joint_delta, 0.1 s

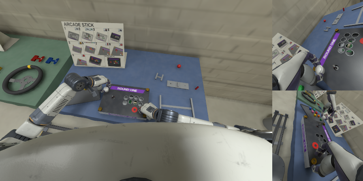R joints 6 45 -66 135 2 -63 37, 271 -69 97, 0 0 -100, 75 66 0, 32, tips 15 23 124, 24 70 125, 6 71 125, -10 40 66, -21 39 59. L joints 10 45 -28 118 46 -63 -2, 452 186 142, 0 0 -100, -75 66 0, 27, tips 15 -26 124, 24 -68 125, 7 -68 125, -10 -43 56, -22 -42 51. Torso joints 777. Base. Head -3 62. Camera 114 -3 729, 47 -2 -88, -5 -100 0

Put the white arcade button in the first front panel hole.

R500500500500500500500499t500500500i500500500m500500499r500500500l500500500 L484450459561403455570485t501488497i499506499m500507498r500501500l501501501 B500500500
